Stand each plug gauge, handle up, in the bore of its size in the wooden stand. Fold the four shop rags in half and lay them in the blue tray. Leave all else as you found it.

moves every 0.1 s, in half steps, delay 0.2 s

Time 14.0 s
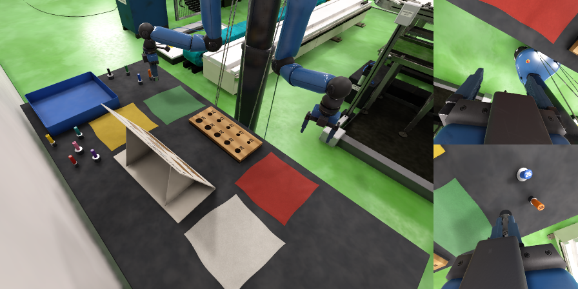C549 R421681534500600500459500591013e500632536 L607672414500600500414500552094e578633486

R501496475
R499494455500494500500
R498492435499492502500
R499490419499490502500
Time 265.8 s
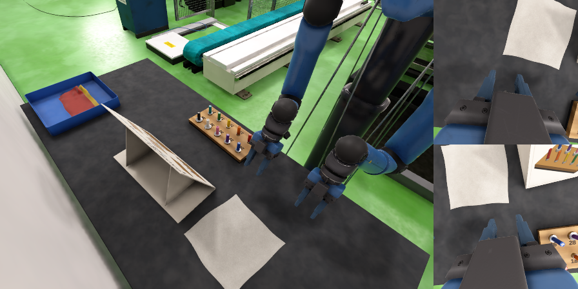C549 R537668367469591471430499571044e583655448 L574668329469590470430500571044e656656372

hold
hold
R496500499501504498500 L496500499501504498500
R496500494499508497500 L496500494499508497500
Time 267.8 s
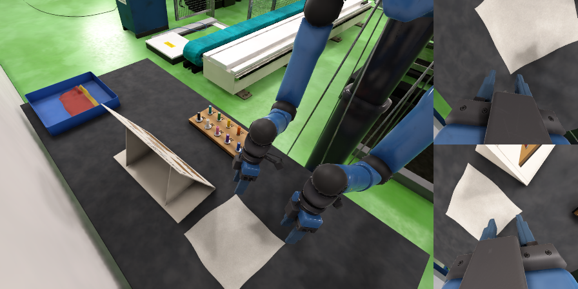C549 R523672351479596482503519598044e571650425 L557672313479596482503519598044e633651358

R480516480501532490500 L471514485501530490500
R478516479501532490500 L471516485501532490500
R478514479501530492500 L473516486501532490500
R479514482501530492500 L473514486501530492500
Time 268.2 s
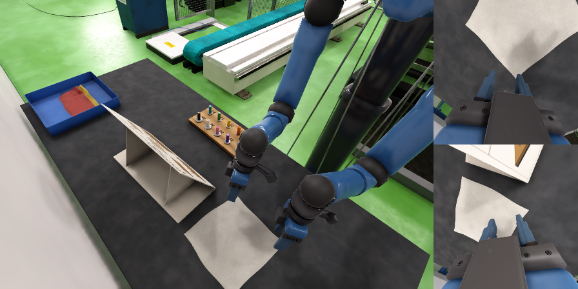C549 R519675347483598487525517595044e567646419 L551675310483598487524517595044e626648353

R479514482501530490500 L471514485501530492500
R480514480501530490500 L471514485501530490500
R480516480501530490500 L471514485501530490500
R480518480501530490500 L471516485501530490500
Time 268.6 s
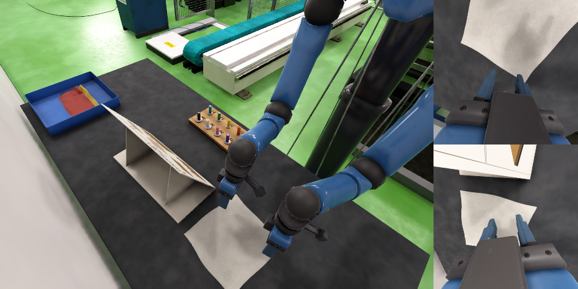C549 R513679342488599493551512585044e562642413 L544679306488599492551513585044e618644349

R480520480501528490500 L474522489503528491500
R481526481501526492500 L476528489503526492500
R486536485503520492500 L480536491502520494500
R492542487504512495500 L486542493502512494500
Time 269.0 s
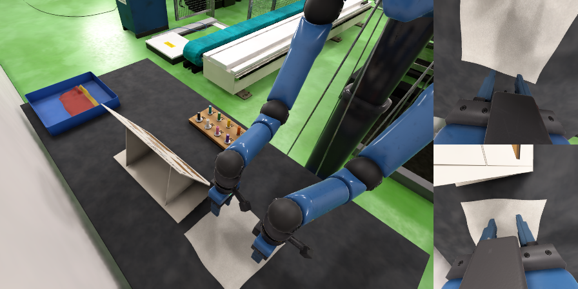C549 R509683337495600496569506572044e556636406 L538684303495600496569506572044e610638344

R495540490503508497500 L489540496504508495500
R496534492501506496500 L491532497503506497500
R498522495 L494522498
R499512497 L498512499500500500500
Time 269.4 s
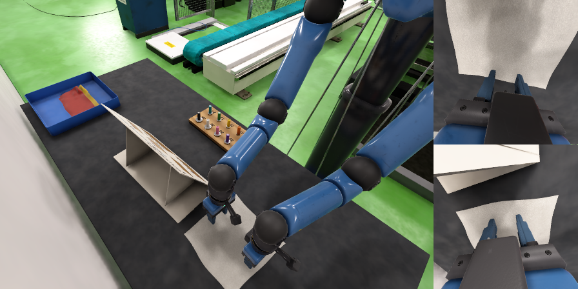C549 R507692335499600500576501565044e552631402 L535692302499600499576501566044e605634341

R501506498500500500500 L500506500
L500500500500500500500
hold
R500498500
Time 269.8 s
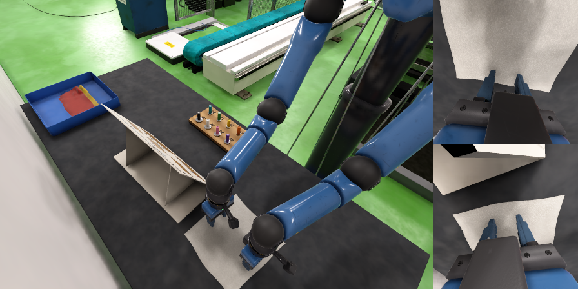C549 R506695334500600500576500564044e551629400 L534695301500600500576500565044e604632341

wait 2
R499504502 L499504502
R499512502 L499514502
R499516502 L499520502
R499516502 L500518500
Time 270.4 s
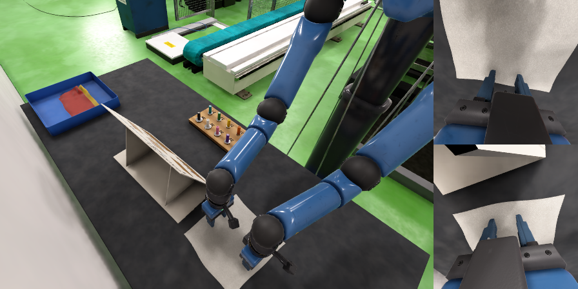C549 R506696334500600500576500564044e551629400 L534695301500600500576500565044e604632341

R500510500 L500516500
R500506500 L500514500500500500497
R500506500500500500497 L500514500500500500509
R498508499500500500490 L500512500
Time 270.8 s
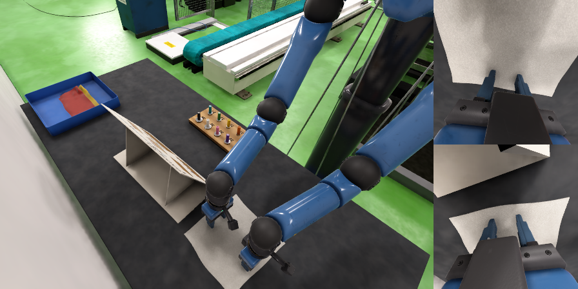C549 R506699334500600500576500564044e551629400 L534699301500600500576500565044e603631340

R498508499501500498490 L500510500
R500510500501500498497 L500508500
R498510499500500500508
hold
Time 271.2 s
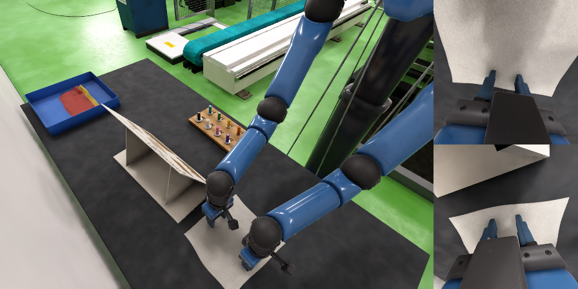C549 R506699334500600500576500565036e551629400 L534699301500600500576500565044e603631340

R500508500
hold
hold
hold
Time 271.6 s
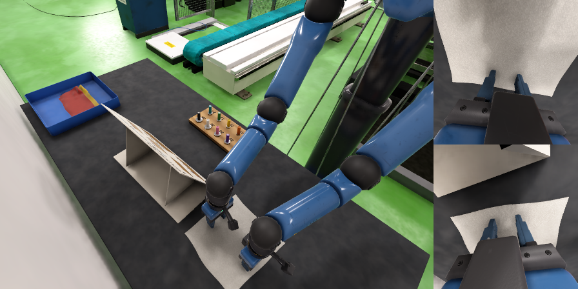C549 R506699334500600500576500564043e551629399 L534699301500600500576500565044e603631340

hold
hold
R501508503500500500490 L500508500500500500490
hold
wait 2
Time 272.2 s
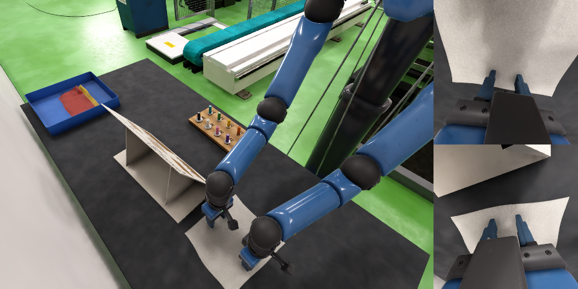C549 R506699334500600500576501565043e551629400 L534699301500600500576500565044e603631340

hold
R498508499
R498508499500500500490 L498508499500500500490
R498510499
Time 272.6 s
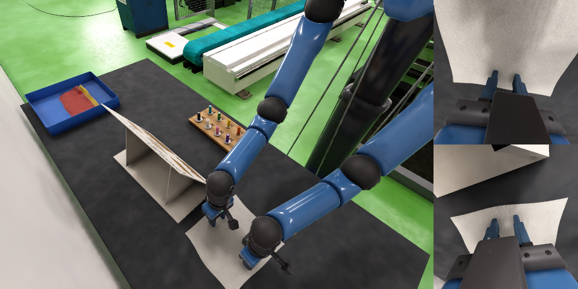C549 R506699335500600500576500564034e551629400 L534699302500600499576500565034e603631340

L499508497500500500497
hold
R498510499500500500490 L499508497500500500490
R498510499500500500490
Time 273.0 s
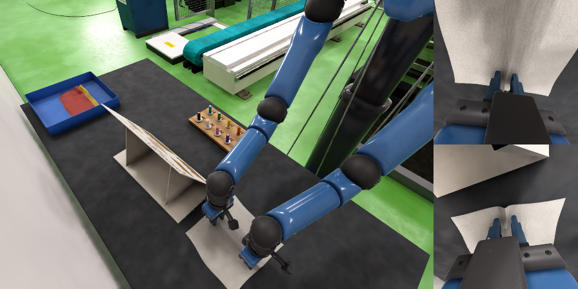C549 R506699335500600500576500564025e551629400 L534699302500600499576500564024e603631340

R498512499500500500496 L499508497500500500497
hold
R498510499
L499510497
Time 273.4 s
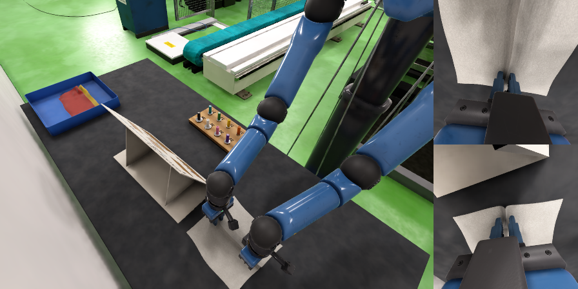C549 R506699335500600500576500564016e551629400 L534699302500600499576500564013e603631340

hold
R498512499
R498512499500500500493 L499508497500500500493
R498512499500500500493 L499508497500500500493
L499508497500500500493
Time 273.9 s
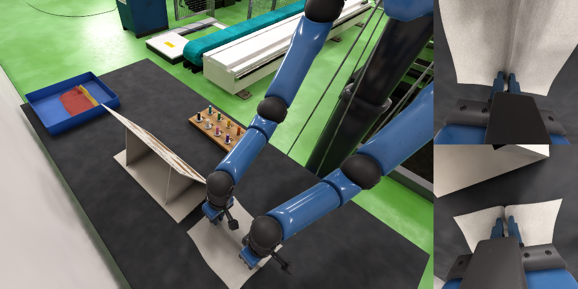C549 R506699335500600500576500564007e551629399 L534699302500600499576500564013e603631340

hold
L499510497
R498510499
hold
R498512499
L499508497
hold
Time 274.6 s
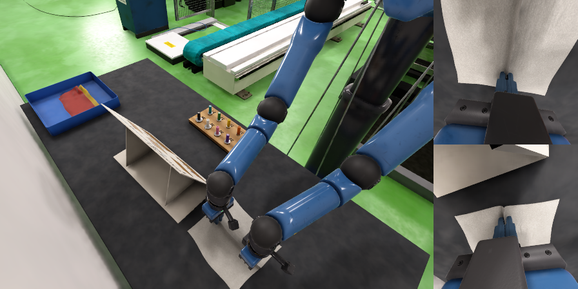C549 R506699335500600500576500564005e551629400 L534699302500600499577501564004e603631340

hold
L499510497
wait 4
R498510499 L499508497
hold
R498512499
L499510497
hold
hold
L499508497
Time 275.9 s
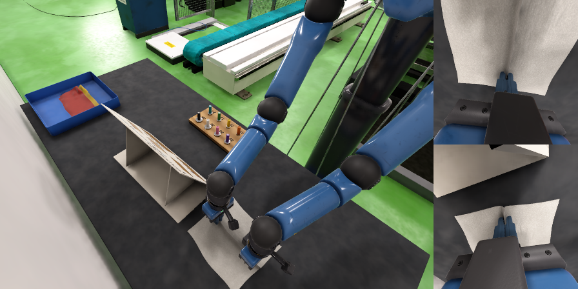C549 R507699335500600500577500564005e551629400 L534699302500600499577501564004e603631340

hold
L499510497
R498510499
hold
R498512499
L499508497
hold
hold
L499510497
hold
hold
hold
L499508497
hold
L499510497
R498510499
hold
R498512499
L499508497
hold
hold
L499510497
hold
hold
hold
L499508497
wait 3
R498508499 L499506497
R498504499 L499502497
R498496499497500501500 L499494497499500502495
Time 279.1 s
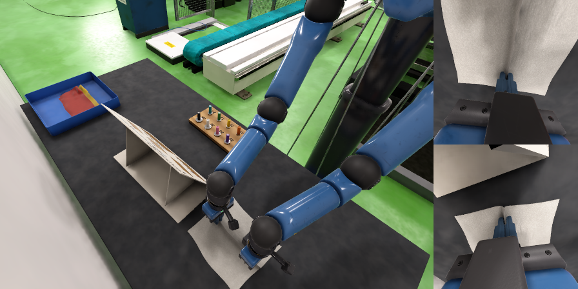C549 R507699335500600500576500564005e551629400 L534699302500600499577501564004e603631340

R498484499 L500482500499500504500
R500472500497500503495 L502472501499500504500
R502464501496500505500 L503464503496500505500
R503458503493500508500 L503456503494500506500
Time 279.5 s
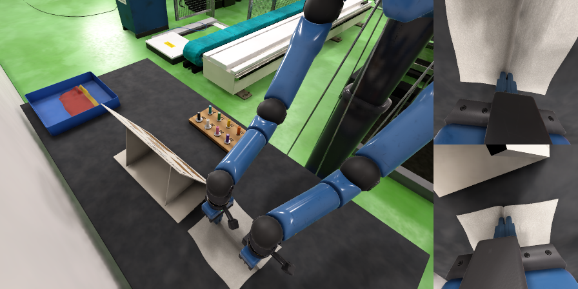C549 R506697334499600499576501564004e552630401 L534697301499600499576502564003e604633341

R501450503492500510500 L503452503492500510500
R503448503492500512500 L502446501492500512500
R504446501489500513500 L504446501489500513500
R505446504488500515500 L505446504488500515500
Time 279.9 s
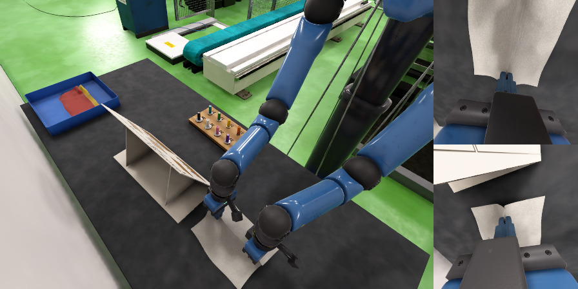C549 R506688335494600494576509564002e555634404 L534688302493600495576509564002e608636344

R508446507488500515500 L509446510488500515500
R512448513489500513500 L514448514489498513500
R515452516489498513500 L517452517489498513500
R519454519489498513500 L520456520489498513500
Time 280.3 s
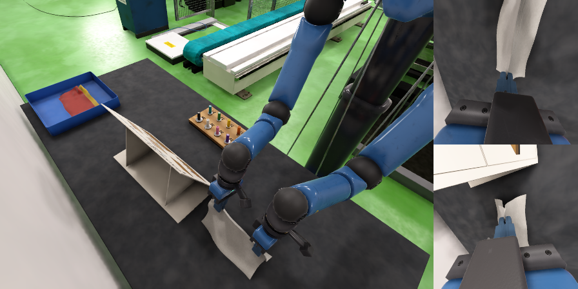C549 R507676335483597485575523563002e559639409 L535675303482597486574523563002e613641347

R522458521489498513500 L524458523490498511500
R524460521492496512500 L527458525490498511500
R524460523492496512500 L529460525490496511500
R525462524490498511500 L528464527490496509500
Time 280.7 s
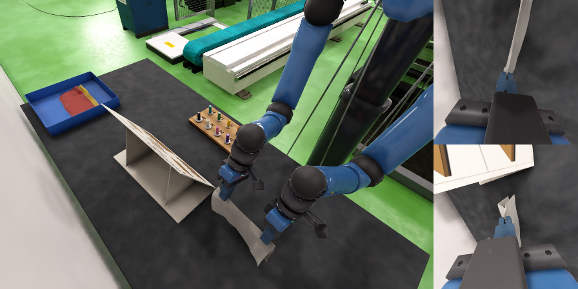C549 R512665340474593476571536561002e565644416 L540665307473594477571535562002e620646352

R527466525490498509500 L530466528490498509500
R528470527493496508500 L533470531492498510500
R532474530495496509500 L535474534493496508500
R533478531493498508500 L537478534494496506500
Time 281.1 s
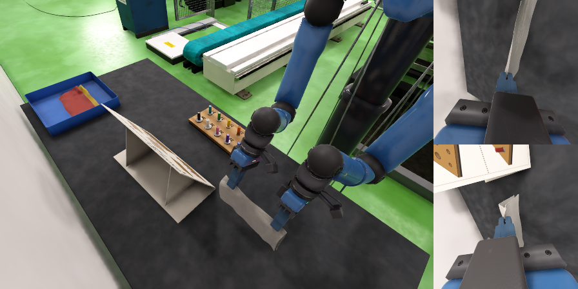C549 R517657345467589468566546560002e570648422 L546656313466589470566546560002e627649357

R533480531494496506500 L537480534494496506500
R532482530496496505500 L535482534494496504500
R528484527496498505500 L532484530494496504500
R522488521496498505500 L525488524496498505500
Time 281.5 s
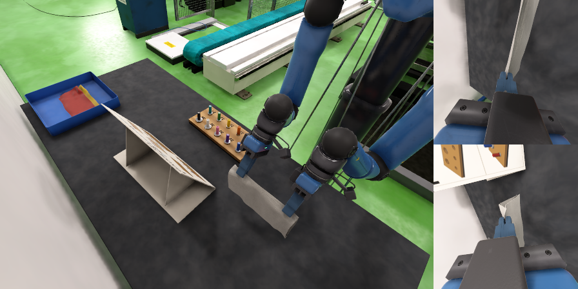C549 R525651352463585463561553559002e575652429 L554651321462585464561553559002e635652363

R517490517497498503500 L521492518497498503500
R513494511497498501500 L514494514
R508498507 L508496507
R503498503499500502500 L503498503499500502500
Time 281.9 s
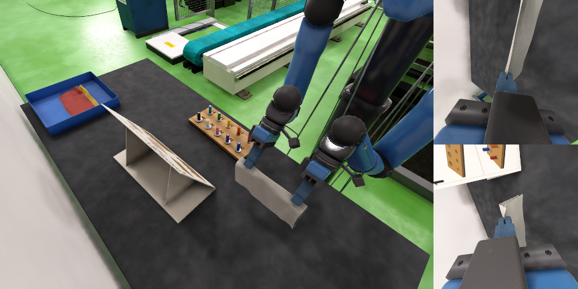C549 R530648357460582460558557558002e578653435 L561648327460582460558557558002e641654366

hold
L500500500500500500500
hold
hold
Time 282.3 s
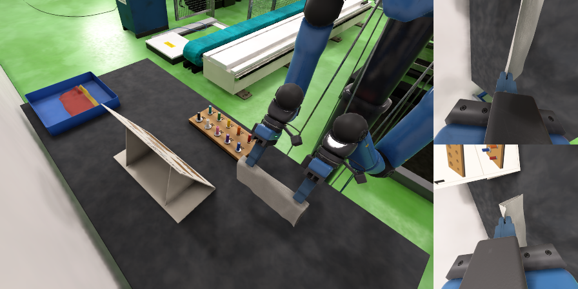C549 R531648358460582459558557558002e579654436 L562648328459582460558557558002e642654367

B500498500
B501494500
B501489500
B502484499
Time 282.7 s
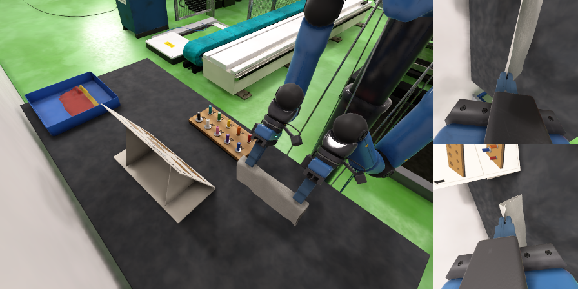C549 R531648358460582459558557558002e579654436 L562648328460582460558557558002e641654367

R497500503 B502479499
B503475499
B503471499
B503467499
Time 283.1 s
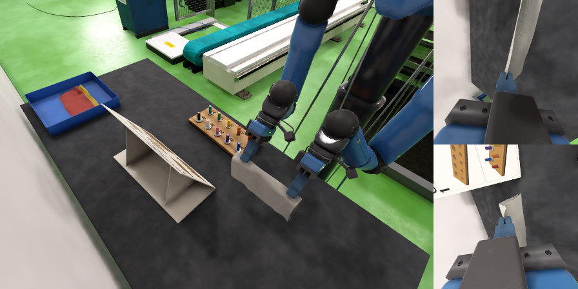C549 R526648363460582459558557558002e574654441 L557648332459582460558557558002e636654371

B504462499
B505458499
B505455499
B505452499
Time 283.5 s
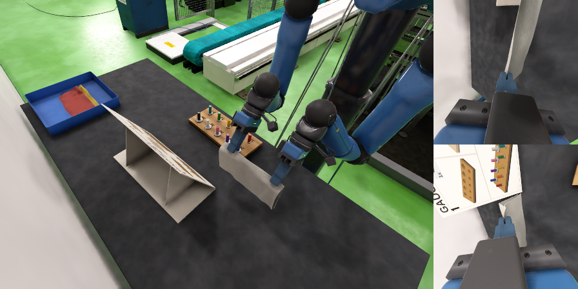C549 R515648373459582459558557558002e564654451 L546648343459582460558557558002e626654382

B505448498
B505445498
B506442499
B507440499
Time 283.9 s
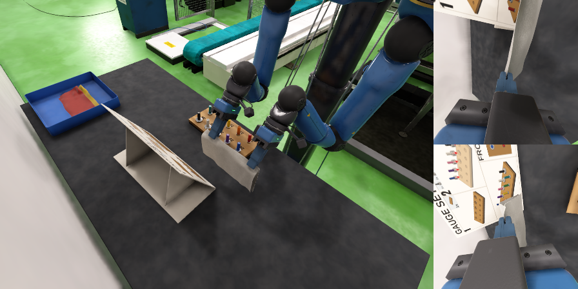C549 R501648386459582459558557558002e548654466 L532648356459582460558557558002e610654397

B507438498
B506437498
B506435498
B507433498
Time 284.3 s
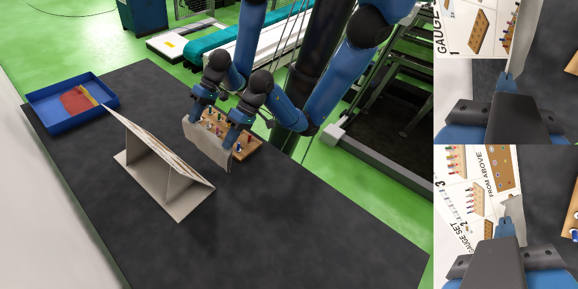C549 R480648408459582460558557557002e529654485 L510648378459582460559557558002e590654415

B507433498
B507433498
B507433498
B507433498
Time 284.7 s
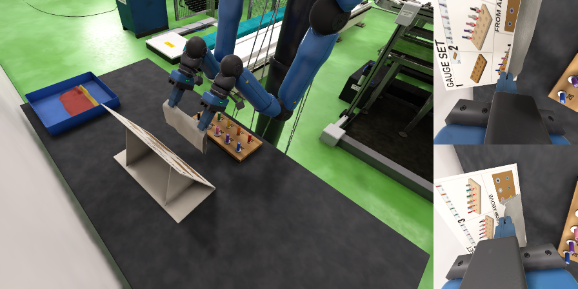C549 R458648430459582460559557557002e508654507 L488648399459582461559557557002e569654436

B507433498
B507434498
B507435498
B506437498
